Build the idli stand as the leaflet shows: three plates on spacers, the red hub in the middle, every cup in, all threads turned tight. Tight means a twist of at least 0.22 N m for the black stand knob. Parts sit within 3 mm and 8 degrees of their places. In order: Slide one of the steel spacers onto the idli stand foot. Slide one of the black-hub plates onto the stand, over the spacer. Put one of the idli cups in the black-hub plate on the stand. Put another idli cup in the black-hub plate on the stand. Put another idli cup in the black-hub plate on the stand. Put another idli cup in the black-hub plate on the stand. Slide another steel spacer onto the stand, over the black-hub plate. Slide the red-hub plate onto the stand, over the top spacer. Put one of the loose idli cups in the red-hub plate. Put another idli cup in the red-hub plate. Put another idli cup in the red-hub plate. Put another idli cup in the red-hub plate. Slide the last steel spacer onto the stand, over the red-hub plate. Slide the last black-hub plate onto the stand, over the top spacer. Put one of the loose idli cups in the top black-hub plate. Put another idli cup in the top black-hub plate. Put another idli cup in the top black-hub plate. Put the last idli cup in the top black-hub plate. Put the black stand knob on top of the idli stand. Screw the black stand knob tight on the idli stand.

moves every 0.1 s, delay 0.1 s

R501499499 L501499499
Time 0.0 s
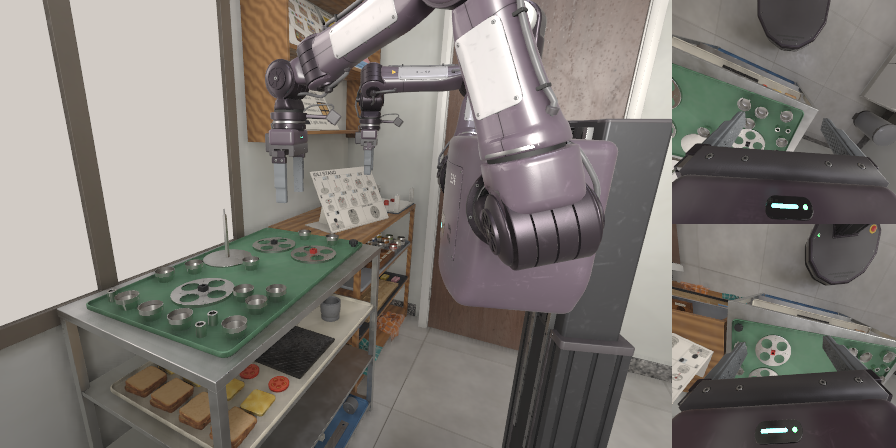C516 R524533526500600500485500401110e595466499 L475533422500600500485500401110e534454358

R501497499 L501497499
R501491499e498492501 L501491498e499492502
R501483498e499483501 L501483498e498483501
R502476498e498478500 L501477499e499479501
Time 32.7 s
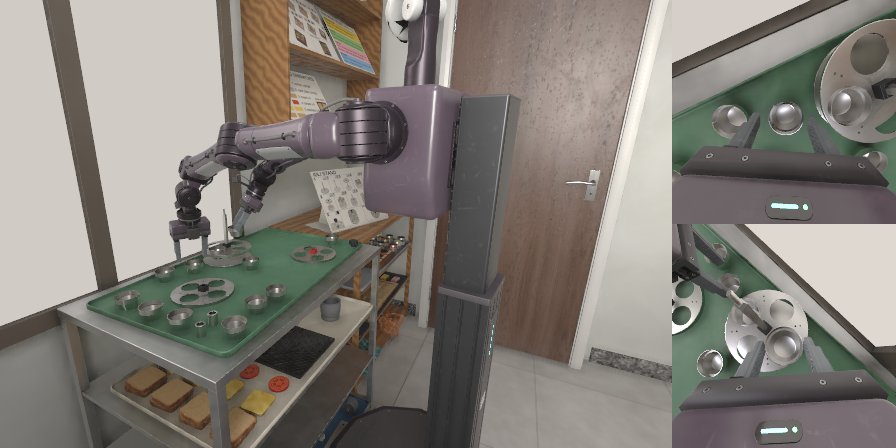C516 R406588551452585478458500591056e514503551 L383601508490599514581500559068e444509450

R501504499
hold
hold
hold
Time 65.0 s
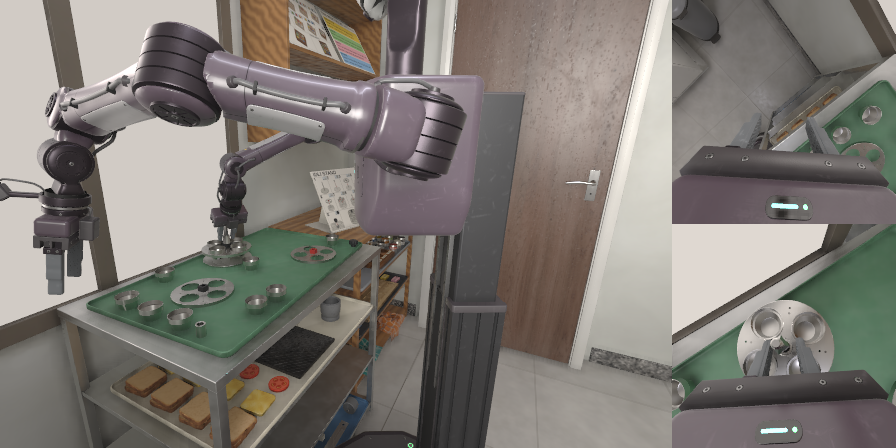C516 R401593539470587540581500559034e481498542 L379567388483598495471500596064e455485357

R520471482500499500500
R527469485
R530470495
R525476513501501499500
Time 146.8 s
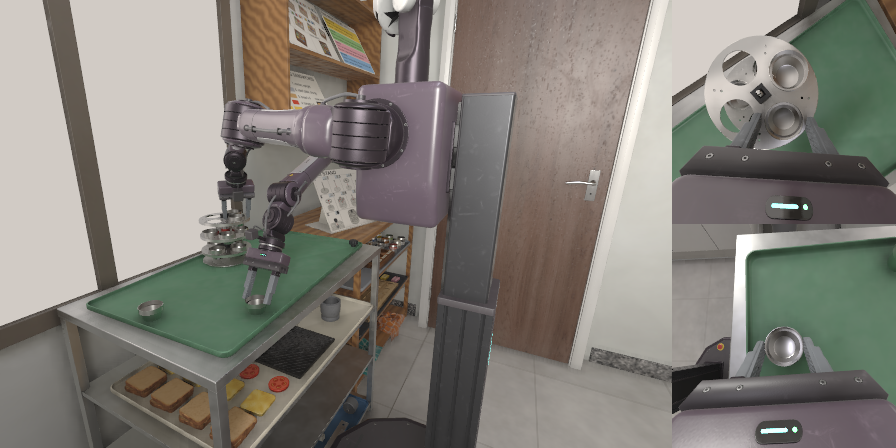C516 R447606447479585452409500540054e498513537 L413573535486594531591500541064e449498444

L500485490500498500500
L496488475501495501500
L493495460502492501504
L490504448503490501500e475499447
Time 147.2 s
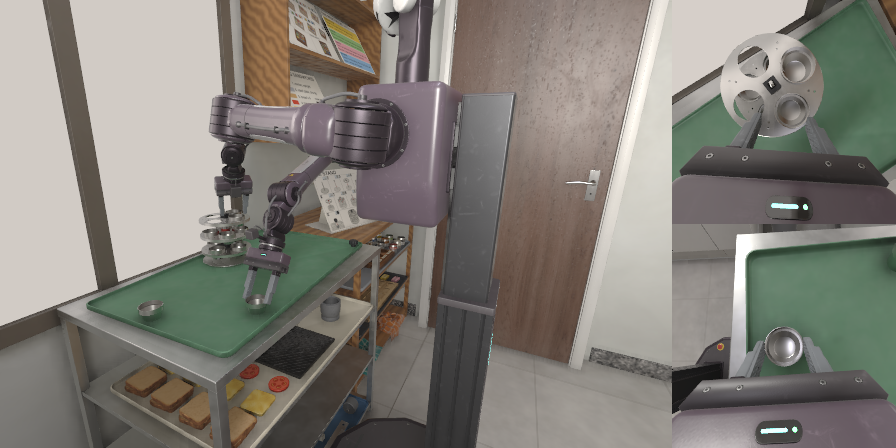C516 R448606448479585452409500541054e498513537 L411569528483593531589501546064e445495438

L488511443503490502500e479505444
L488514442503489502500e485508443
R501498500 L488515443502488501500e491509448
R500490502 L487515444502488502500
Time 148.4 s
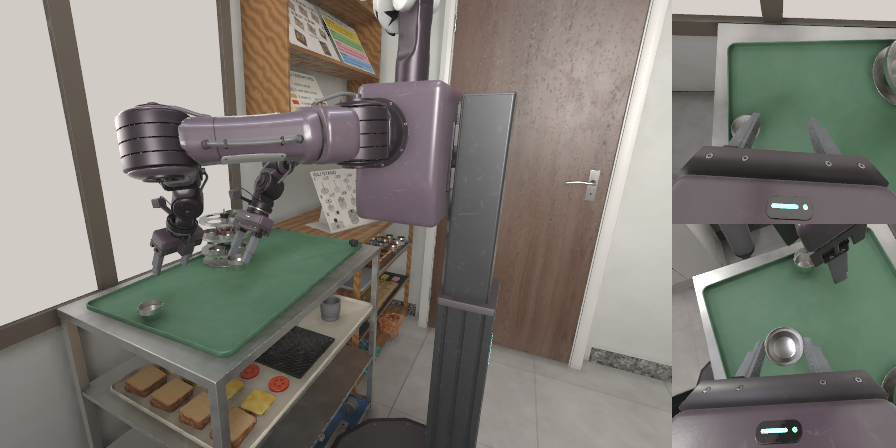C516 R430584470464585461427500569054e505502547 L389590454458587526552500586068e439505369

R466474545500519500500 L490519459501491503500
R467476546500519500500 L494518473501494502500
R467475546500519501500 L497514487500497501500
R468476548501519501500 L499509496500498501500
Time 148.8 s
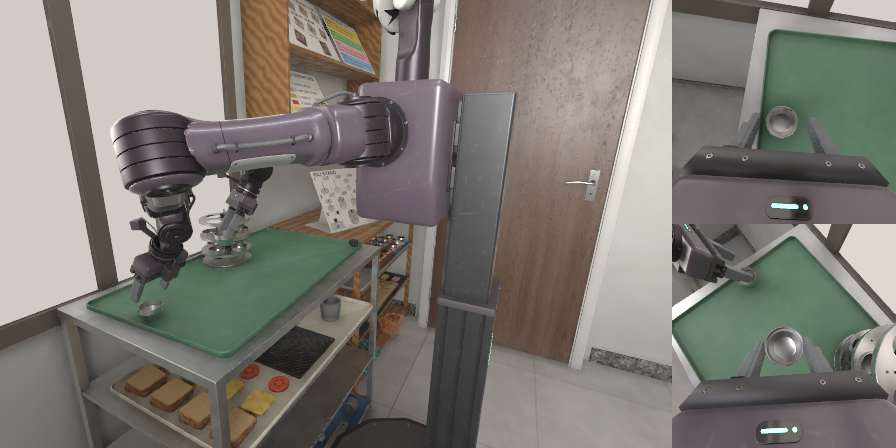C516 R417575488455585471447501585054e507496550 L385597439453585522542500591068e444507359

R468477548500518500500 L501505500
R470479549500518500500
R471481551501518500500
R474485552501518501500
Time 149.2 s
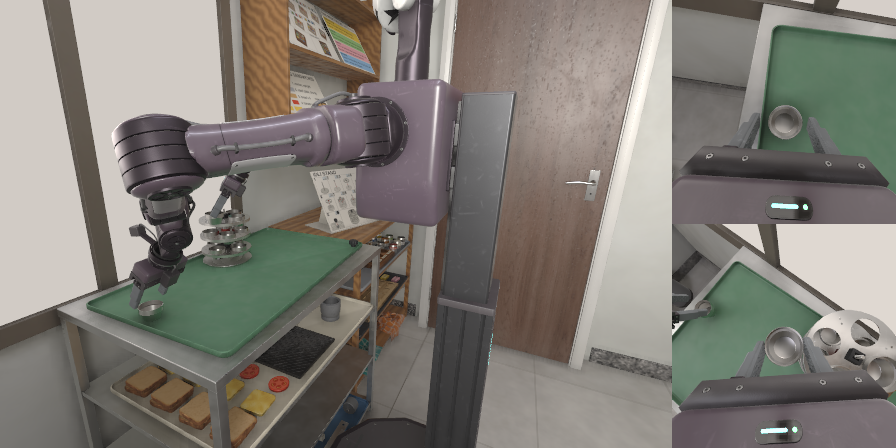C516 R401564513449585487476501597054e506493549 L385600438452585522540500591068e444508359

R477489554500518501500
R481495552500516500500
R486500546501514500500
R492504532501510501500
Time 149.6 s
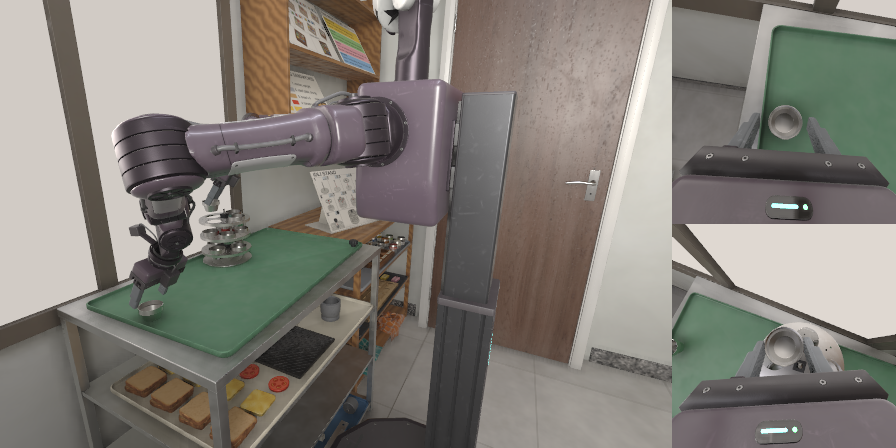C516 R391561536447585500501501600054e503492544 L385600438451585522540500591068e444508359

R496506519500506501500
R499505509
R502503503
R503502500
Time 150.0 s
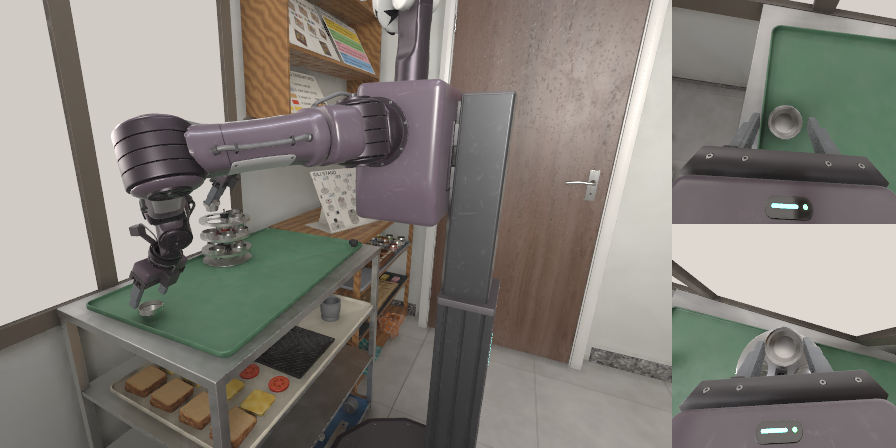C516 R389563543447585505509500600054e501494542 L385600438452585522540500591068e444508359

hold
hold
R502499500
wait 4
R503499501 L501499502
hold
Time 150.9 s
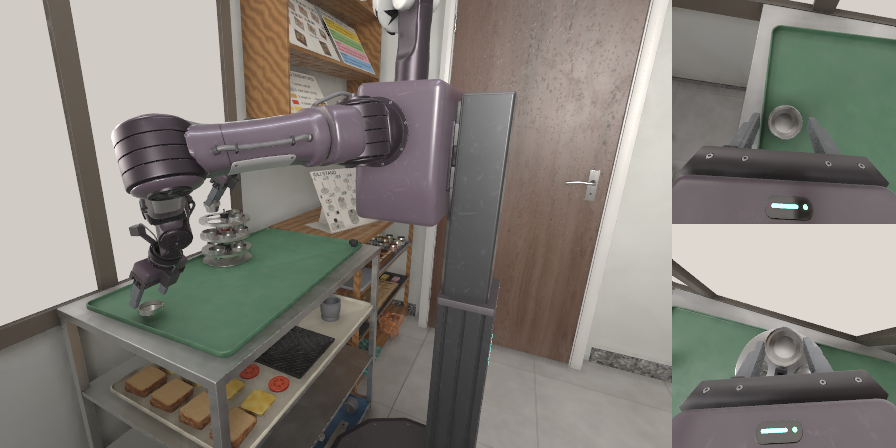C516 R389564543447585505509500600054e501495542 L385600438452585522540500591068e444508359

hold
hold
R502505500
R502513501 L502500501
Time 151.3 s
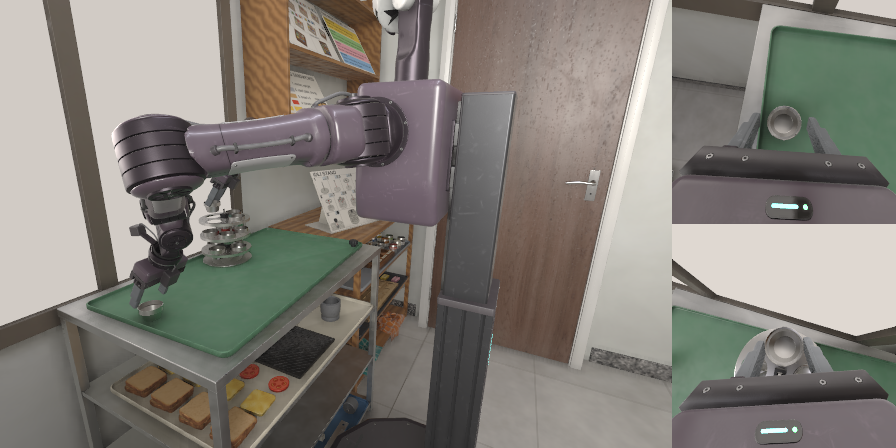C516 R389564544447585505509500600054e501495543 L384600439452585522540500591068e444508359

R502518501 L502506502
R502518500 L501512503e494502510
R502514500 L501512502e495504510
R502508501500501500510 L501508501500500500481e497505506
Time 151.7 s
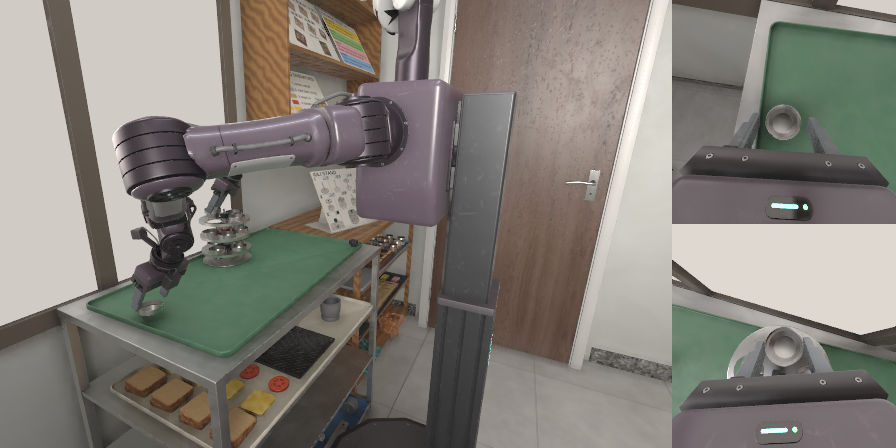C516 R389571544447585505509500600054e501498542 L385603439452585522540500591068e443509361

L502505500e497502505
R503500499 Le498502504
hold
hold
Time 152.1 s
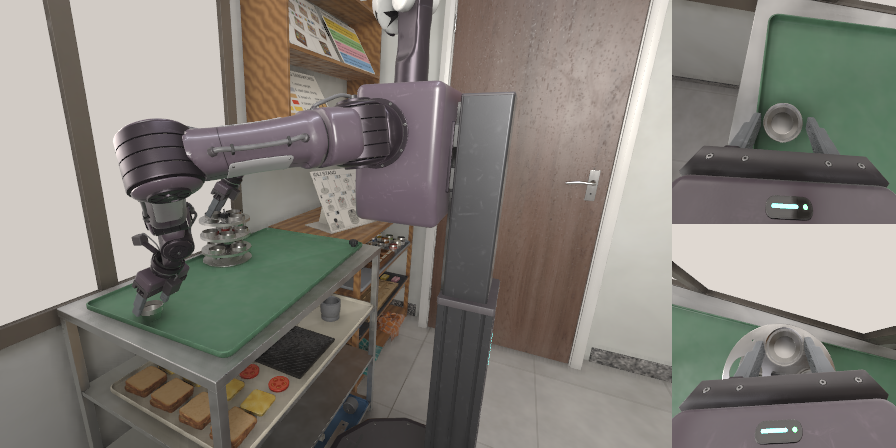C516 R389573544447585505510500599064e500500542 L385606440452585522540500591058e443510362

hold
R502498501 L502498500
R503491500 L502491501500501500500
R506483500 L502482505500502500500
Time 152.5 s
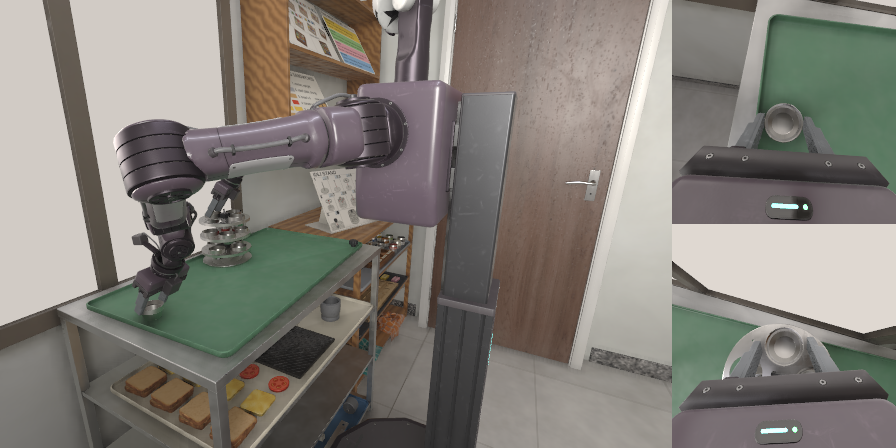C516 R389573544447585505510500599064e500500542 L385606439452585522541500591055e443510361

R514477499 L503472516500508500500
R524476498e516483518 L504467530500514501500
R537480500500499500500 L504468542499520501500
R548488505 L506472550499524500500
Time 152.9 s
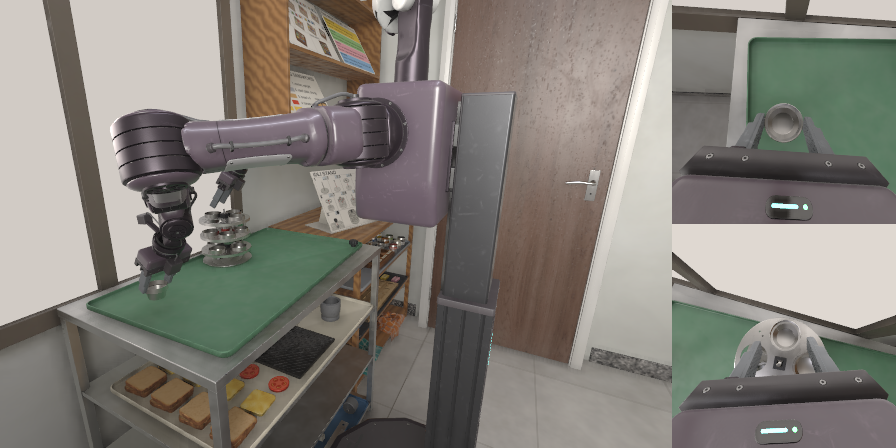C516 R394564543447585505510500599064e505494548 L385595446454585527551500586055e443507362

R553496512 L506473554500525499500e485489528
R553502516 L506474554500526500500e486489533
R547504516 L506474553500526500500e487490535
R539503513 L507474552501526500500e488490537
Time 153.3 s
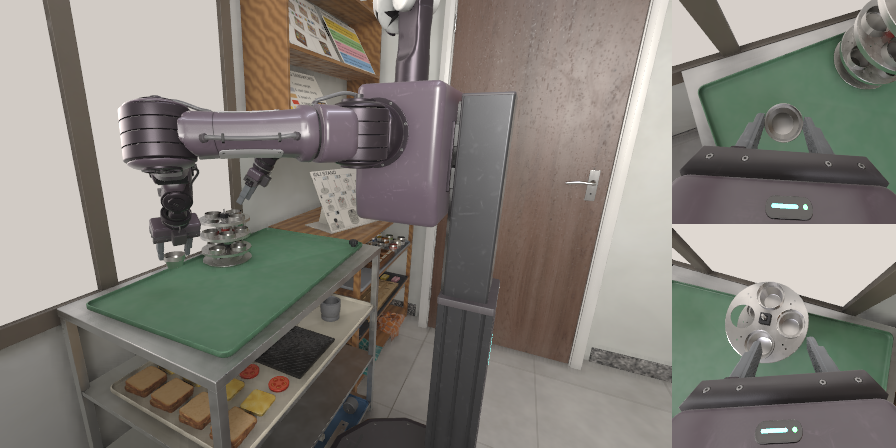C516 R416562546447585505509500600064e524491562 L388584469468585542580500561055e437502373

R527502509 L507474551501526500500
R517502505 L507474550500526500500
R510502503 L507475550500526500500
R506500502 L506475551500526500500
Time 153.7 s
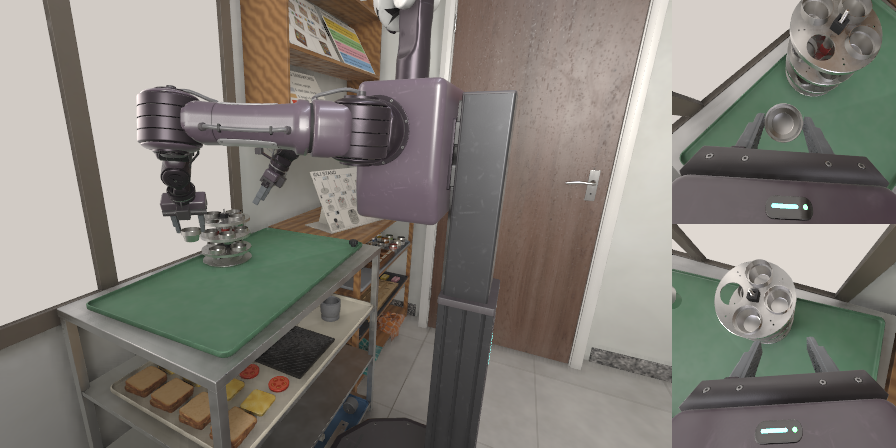C516 R429563551447585505509500600064e536491568 L392571495490585551598500520055e434497391

L507478551500525500500
R502499500 L508481550501524500500
L508486545501522501500
L506491538501518501500e529506573
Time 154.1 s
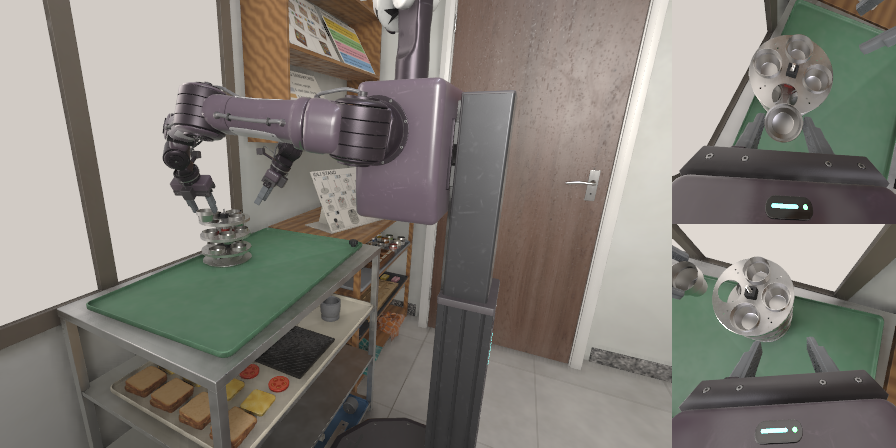C516 R430563551447585505509500600064e538491568 L395564515508585552599499486055e437492418

L504496525501511501500e527513554
L504499514500507501500e519514534
L503503504
L502503498501501500500
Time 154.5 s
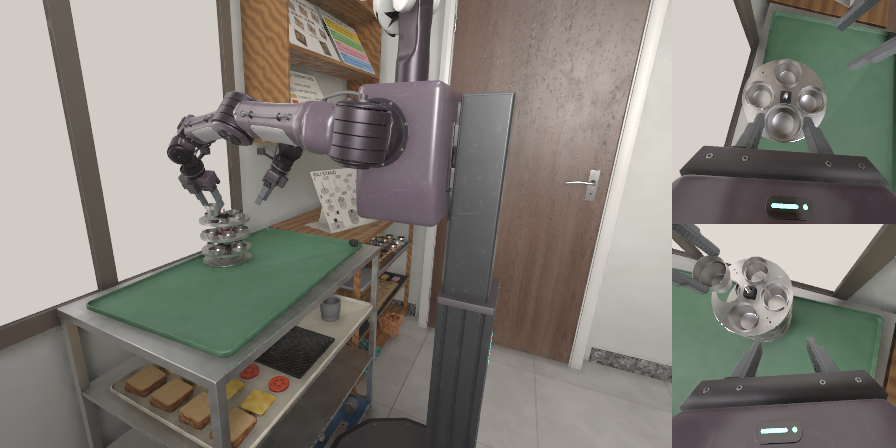C516 R430563552447585505509500600064e538492568 L397562529518585549594500465055e447495440

L502502496501500500500
hold
hold
hold
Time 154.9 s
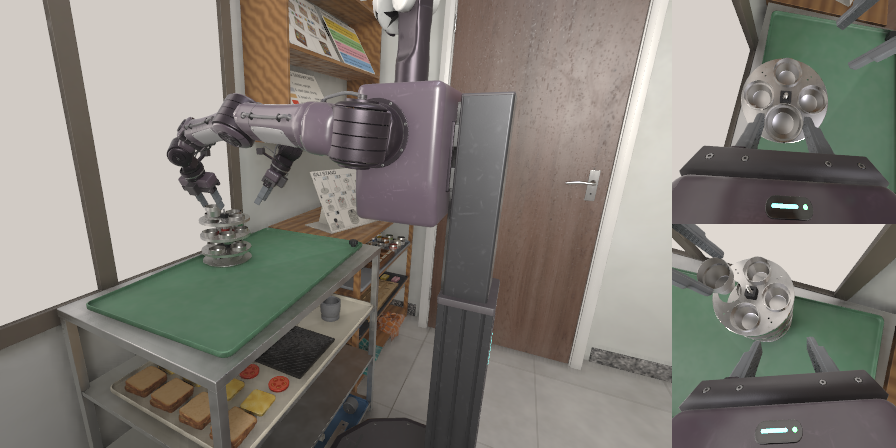C516 R430563551447585505509500600064e538492568 L397563529518585550594500465055e447496441

L502499497
hold
hold
hold
hold
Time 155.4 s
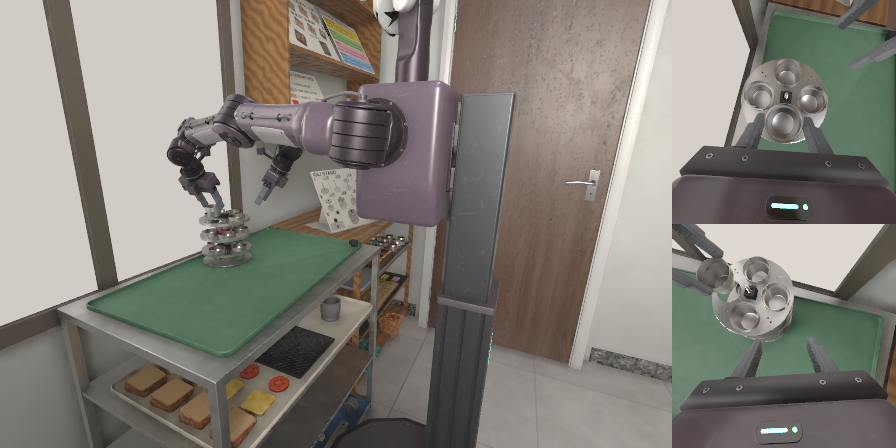C516 R430563552447585505509500600064e538492568 L397563529518585549594500465055e448496441

hold
R500499498 L503499495
R499499497 L504499494
L503499494
hold
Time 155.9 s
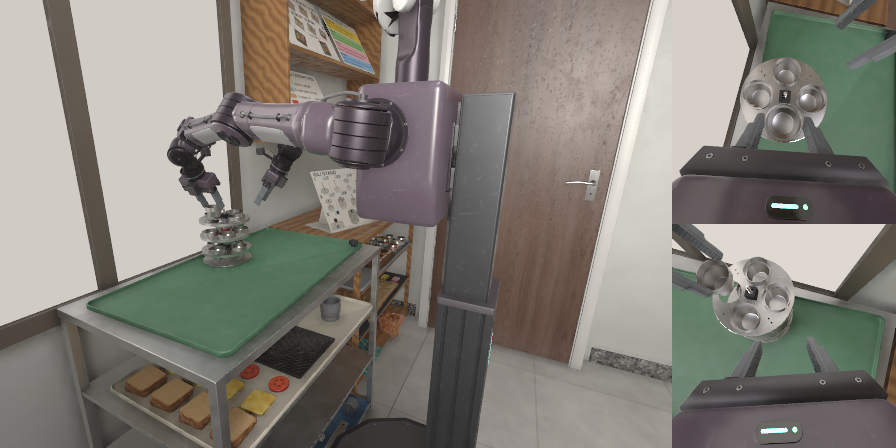C516 R429563551447585505509500600064e537492568 L397563528518585550594500465055e447495440

hold
hold
L503506498
L503513498
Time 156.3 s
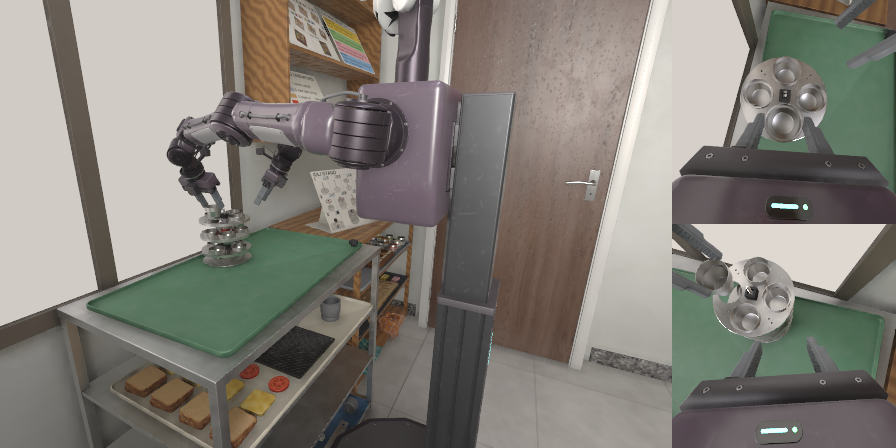C516 R429563551447585505509500600064e537492568 L397564528518585550594500465055e447495440

L503518497
L502518497
L502514497
L503508497500500500510
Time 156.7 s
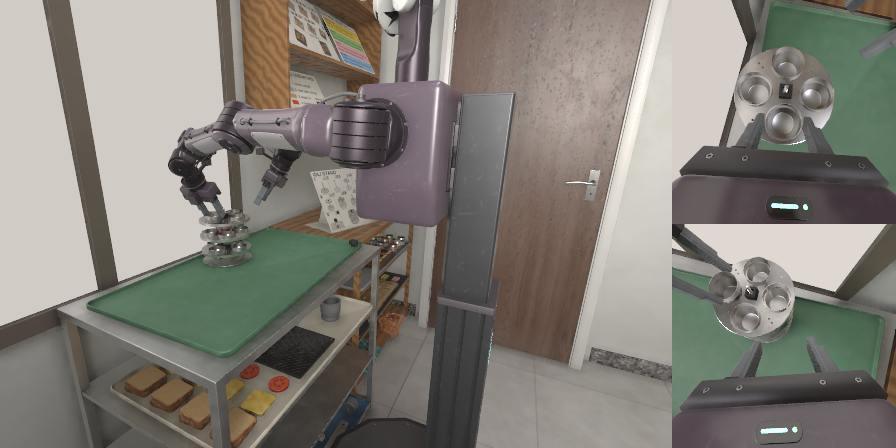C516 R429563551447585505509500600064e537492568 L397571528518585550594500465055e447499441

L502502497500500500509
L503500497
hold
hold
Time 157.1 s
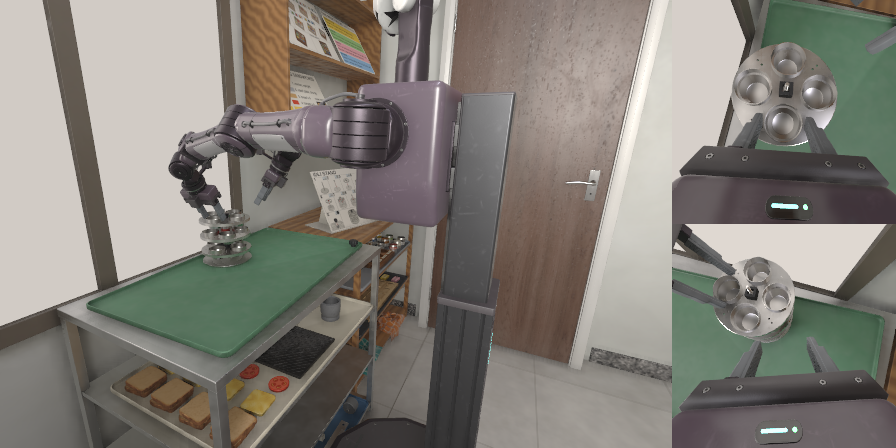C516 R429563551447585505509500600064e537492568 L397573528519585549594500465061e448501442

hold
L503497496
L503490496
L505483495
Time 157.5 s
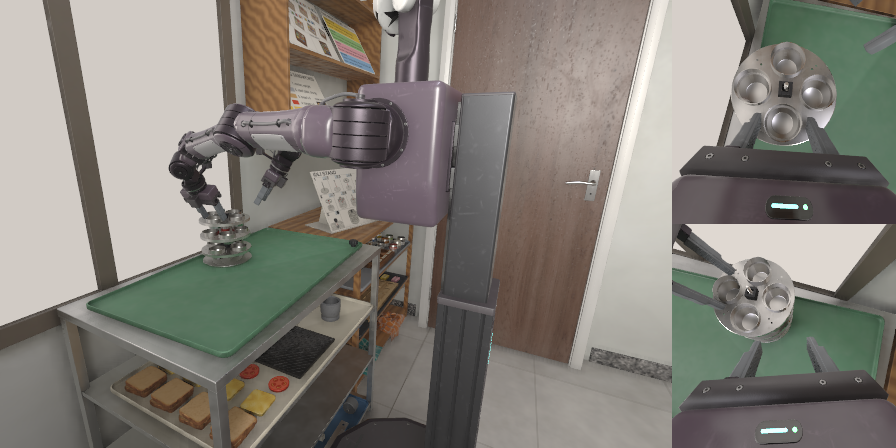C516 R429563551447585505509500600064e537492568 L397573528519585549594500465064e447501441

L512481492
L522484487
R501498498 L533489482500500499500e482491461
L541493478e481506455
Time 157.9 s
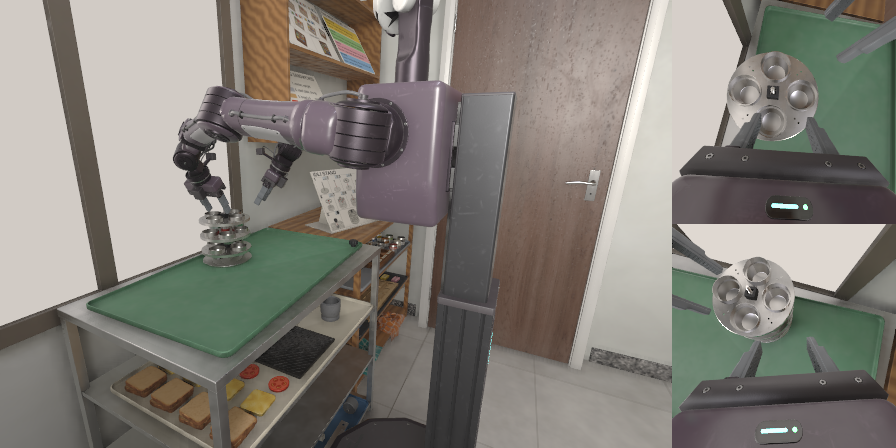C516 R429563551447585505509500600064e537492568 L404565525518585550594500465064e442493432

L544495478
L543496479500501500500
L535497484
L524498489
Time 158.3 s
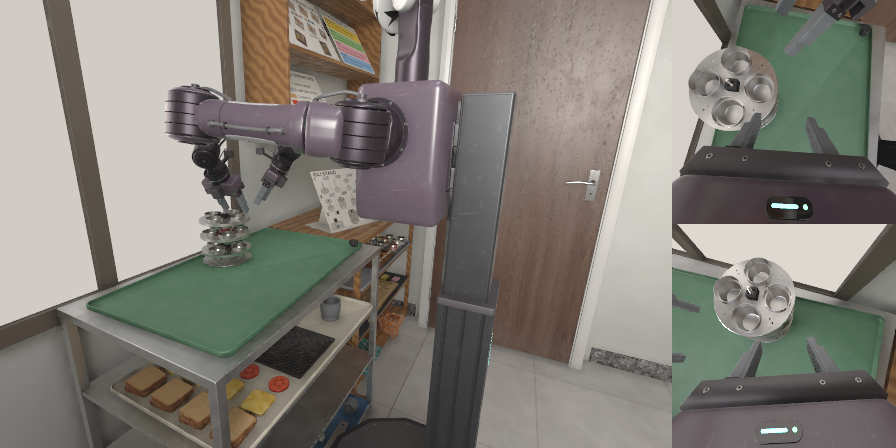C516 R429563551447585505509500600064e537492568 L419563516518585550594501465064e435494411

L515499493
L509500496
L504500497
hold
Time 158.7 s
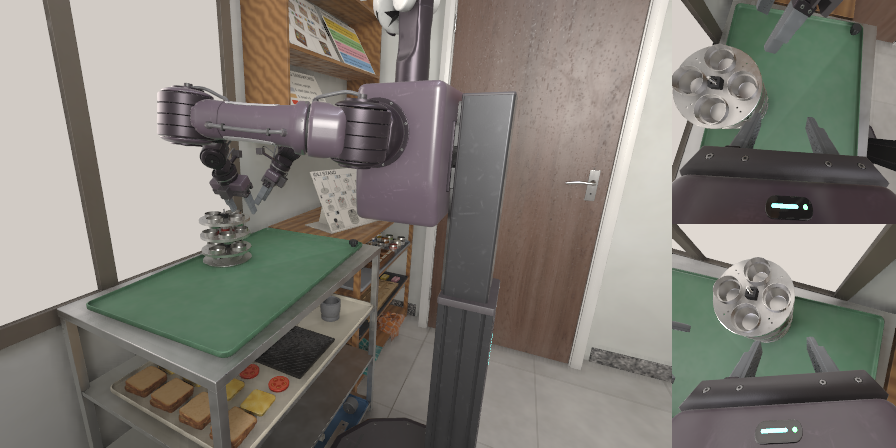C516 R429563551447585505509500600064e537492568 L426563513519585550594500465064e434495406

hold
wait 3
L500500500
L500500501
hold
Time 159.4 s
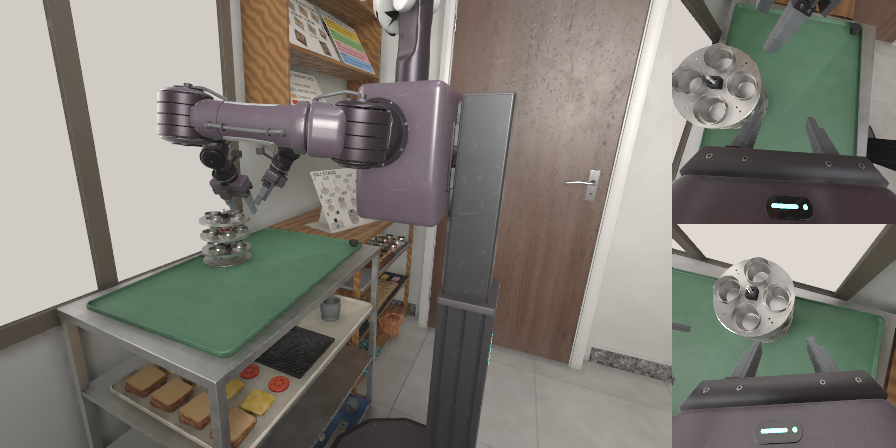C516 R429563551447585505509500600064e537492568 L426563513519585549593500465064e434495406

hold
hold
B500499496
B500494484
